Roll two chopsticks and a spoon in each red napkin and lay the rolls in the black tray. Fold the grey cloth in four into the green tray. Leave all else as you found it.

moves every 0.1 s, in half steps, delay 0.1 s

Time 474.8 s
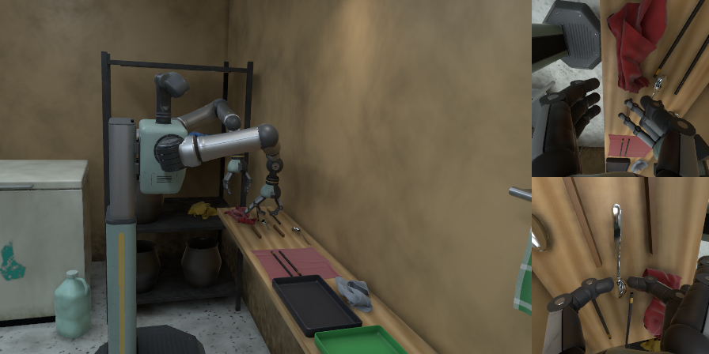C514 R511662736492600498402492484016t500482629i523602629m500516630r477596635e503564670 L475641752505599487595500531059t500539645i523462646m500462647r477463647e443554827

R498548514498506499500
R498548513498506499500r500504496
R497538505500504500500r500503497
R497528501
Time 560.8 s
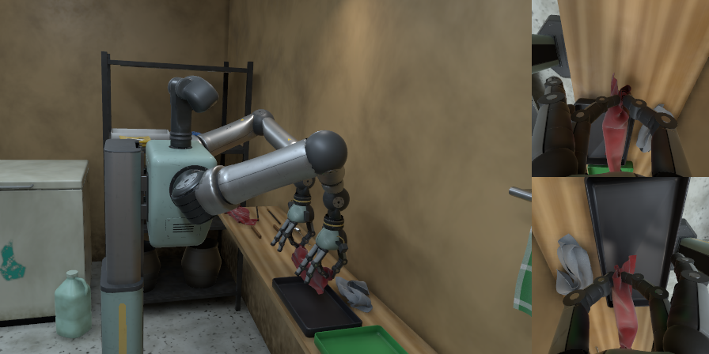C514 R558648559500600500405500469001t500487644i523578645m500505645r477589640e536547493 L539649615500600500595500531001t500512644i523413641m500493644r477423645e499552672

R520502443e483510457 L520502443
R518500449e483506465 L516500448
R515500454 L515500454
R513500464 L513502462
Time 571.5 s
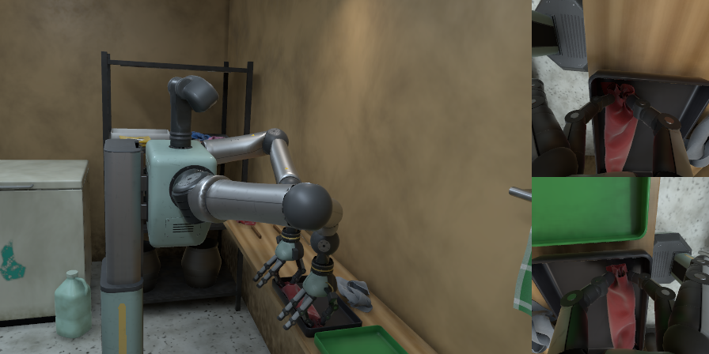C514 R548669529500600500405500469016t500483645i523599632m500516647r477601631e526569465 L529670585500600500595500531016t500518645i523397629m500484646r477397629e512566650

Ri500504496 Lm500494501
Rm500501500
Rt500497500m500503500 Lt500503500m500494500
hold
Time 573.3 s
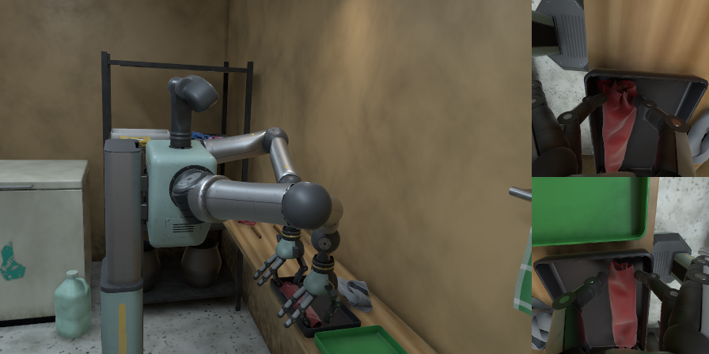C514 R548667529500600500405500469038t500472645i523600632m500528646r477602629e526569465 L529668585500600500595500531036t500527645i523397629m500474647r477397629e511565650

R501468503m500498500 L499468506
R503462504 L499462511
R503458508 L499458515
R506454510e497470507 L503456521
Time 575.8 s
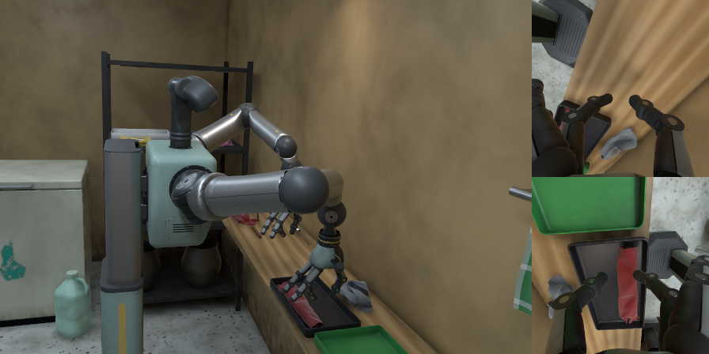C514 R551650531500600500405500469036t500472645i523600632m500526647r477602629e524561466 L529645640500600500569500572022t500521645i523398629m500482647r477398629e482549694

L501504578501476498500t500498500i500500501m500502500r500499500
L503504579501476498500t500499500
L501504578501476498500t500497499i500501501m500504499r500503502
L500506580502474496500t500499500i500499499m500501500r500501500e461508530
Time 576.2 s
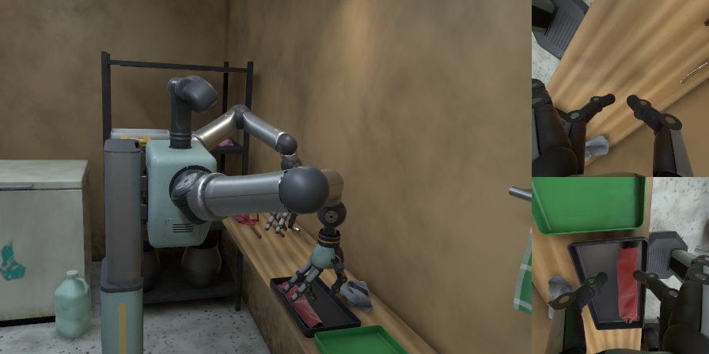C514 R551650531500600500405500469036t500472645i523600632m500526647r477602629e524561466 L530645655501600500557500582017t500519645i523398630m500485646r477397629e475551700

L502506580502474496500t500500501e463506527
L504508581502474496500t500497499i500501500m500504499r500501501e467510524
L504508580500474496500t500499501i500499499m500501501r500498499
L505508578500474496500t500496500m500502501
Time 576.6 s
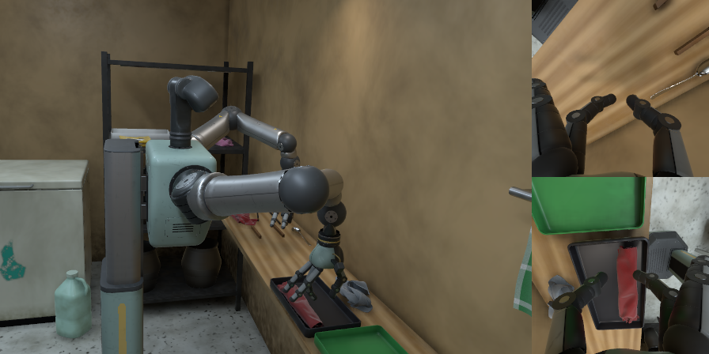C514 R551650531500600500405500469036t500472645i523600632m500526647r477602629e524561466 L531647675503600501537498593012t500517644i523400632m500488646r477399630e465554708

L506510576502474496500t500501500m500499500r500499499
L507512574502474496500t500496499i500498498m500506498r500502502
L508512572500476496500t500498500i500498498m500502500r500501500
L509512570500476496500t500499500m500500501e487510509
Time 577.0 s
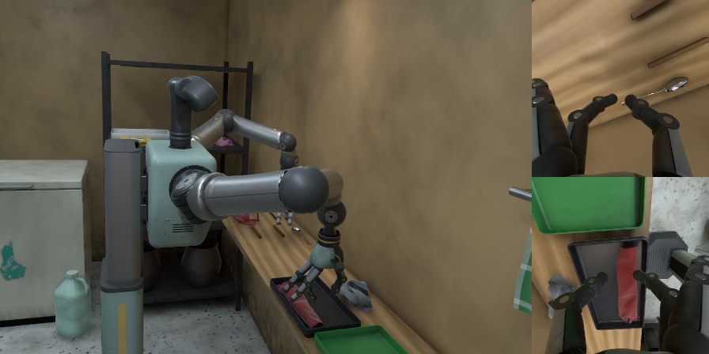C514 R551650532500600500405500469036t500472645i523600632m500526647r477602629e524561466 L532648690505600502520497598009t500516644i523400631m500489646r477398629e461557711

L510514567500476496500t500497499i500499499m500504499r500502501e493508506
L513514566500476496500t500499500i500497497m500501500r500497498e496510505
L513516561500476496500t500496501m500504501
L516516554500478496500t500497501m500503501
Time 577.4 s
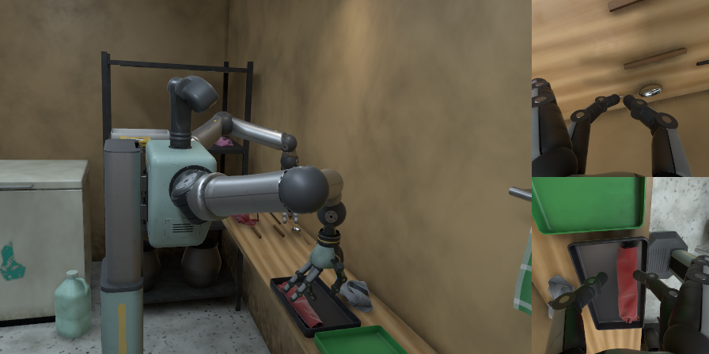C514 R551650532500600500405500469036t500472645i523600632m500526647r477602629e524561466 L535651705507600502502498600003t500513644i523401633m500492646r477402633e459560713

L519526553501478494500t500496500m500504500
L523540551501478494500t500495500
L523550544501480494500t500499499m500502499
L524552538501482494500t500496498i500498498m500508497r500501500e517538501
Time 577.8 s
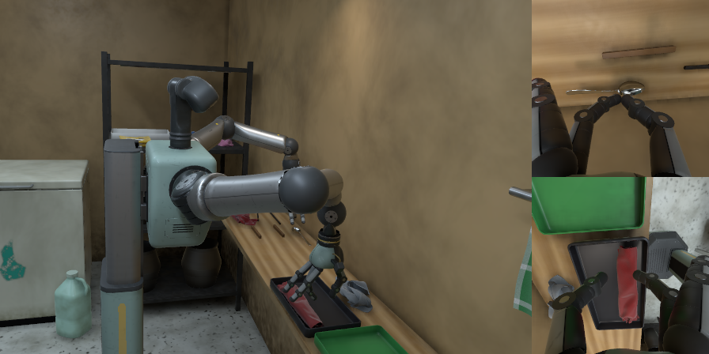C514 R551649532500600500405500469036t500472645i523600632m500526647r477602629e524561466 L540658719511599504482498598000t500509645i523401633m500494647r477399631e462566713

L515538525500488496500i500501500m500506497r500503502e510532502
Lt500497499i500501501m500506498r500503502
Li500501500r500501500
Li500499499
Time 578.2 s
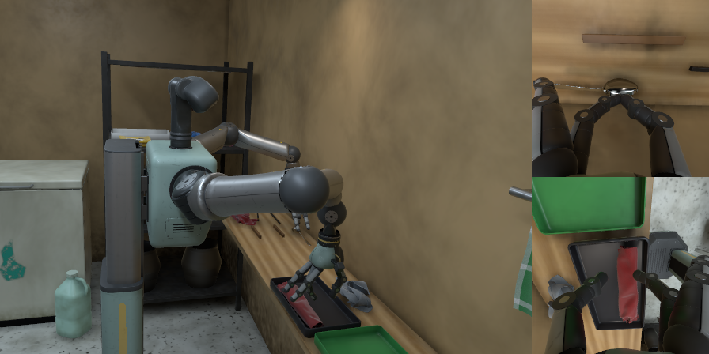C514 R551650532500600500405500469036t500472645i523600632m500526647r477602629e524561466 L543665723513599505476499597000t500509645i523404635m500495647r477406637e463570714

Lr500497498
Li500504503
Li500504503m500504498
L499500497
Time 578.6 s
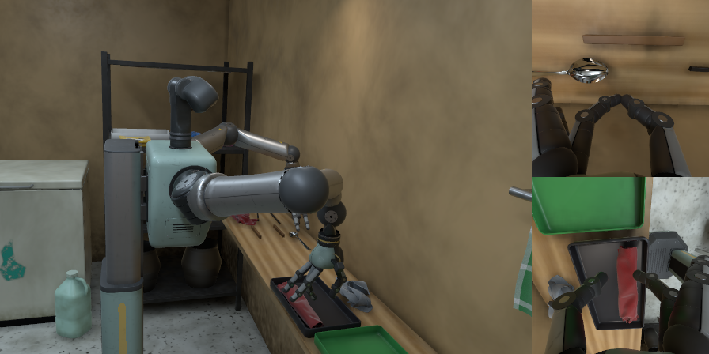C514 R551650532500600500405500469036t500472645i523600632m500526647r477602629e524561466 L543665723513599505476499597000t500510645i523406636m500496647r477405636e463570714

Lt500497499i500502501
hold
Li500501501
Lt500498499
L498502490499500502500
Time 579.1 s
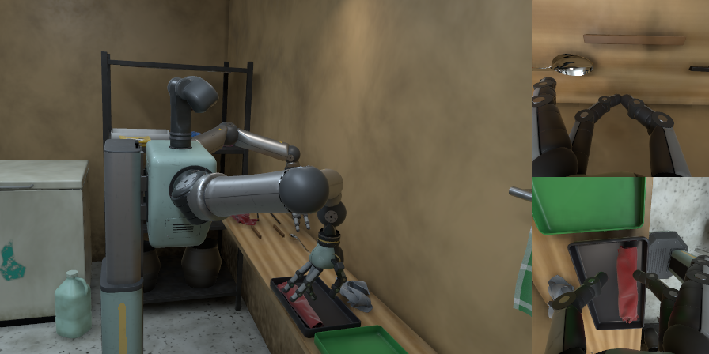C514 R551650532500600500405500469036t500472645i523600632m500526647r477602629e524561466 L543665723513599505476499597000t500510645i523408638m500495647r477404635e463570714

L494504466497496505500i500499499
L492506443495494511500
L490506429496494514500
L489508426496494514500i500501500
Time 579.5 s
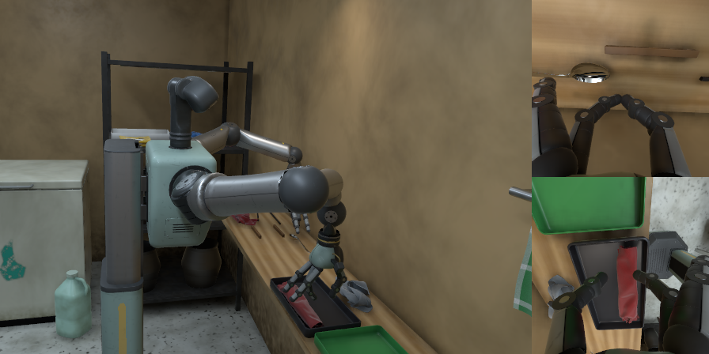C514 R551650532500600500405500469036t500472645i523600632m500526647r477602629e524561466 L542665712506600502472499596000t500510645i523408637m500496647r477404635e467570712

L491510440497494512500
L494512457497496507500i500501501
L495516478
L495518491
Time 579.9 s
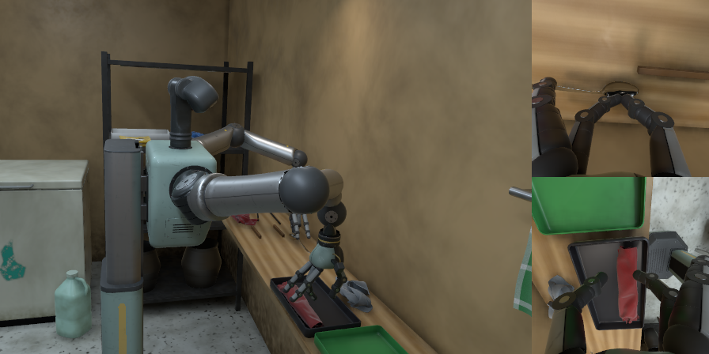C514 R551650531500600500405500469036t500472645i523600632m500526647r477602629e524561466 L540667703500600501469499595000t500510645i523409638m500496647r477404635e471571710

L497518496
L499518497
L498514499
L498512499
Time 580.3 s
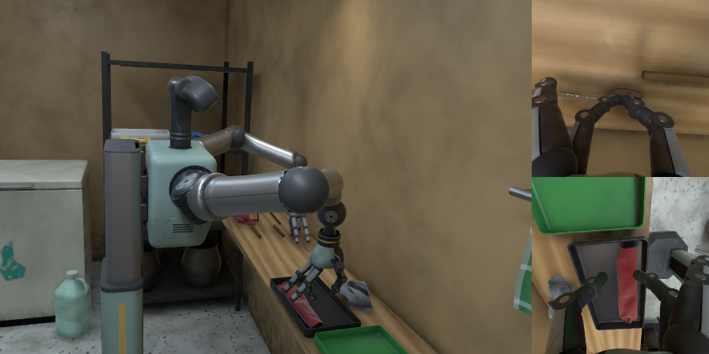C514 R551650532500600500405500469036t500472645i523600632m500526647r477602629e524561466 L540671702500600500469500595000t500510645i523409638m500496647r477404635e472573710

L497510501m500505498
L497510501t500496498i500501501m500507497r500501501
Lt500495498i500503502r500503502
L500510500
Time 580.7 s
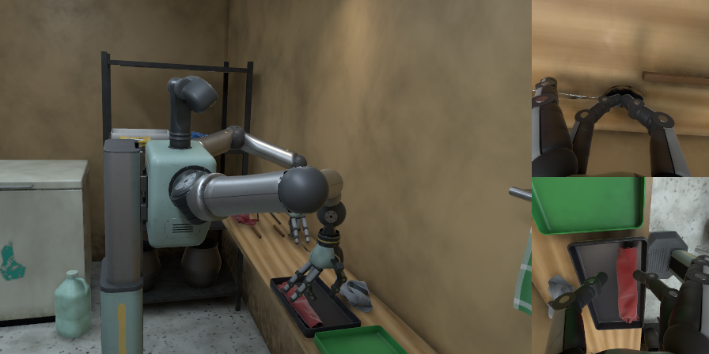C514 R551650531500600500405500469036t500472645i523600632m500526647r477602629e524561466 L540672702500600501469500595000t500509644i523410639m500496646r477405636e472573710

Li500501501m500508497r500503502
Li500502501r500504503
Li500501500r500505503
L497506501i500499499r500503502
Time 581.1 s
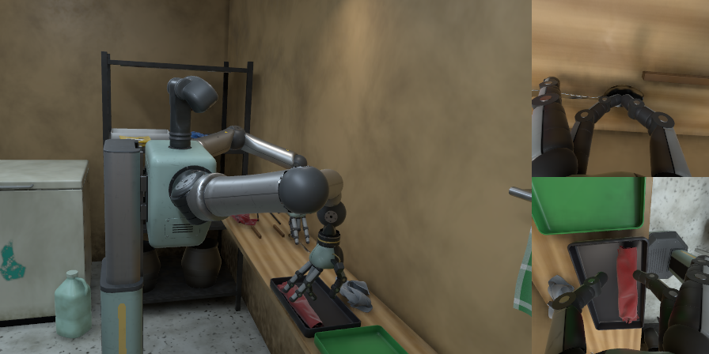C514 R551650531500600500405500469036t500472645i523600632m500526647r477602629e524561466 L540672702500600501469500595000t500509644i523412641m500496646r477409639e472573710

L496504503i500502501
L498504510i500504502r500502501
L493504523i500504502r500502501
L490504540i500503501e495492502
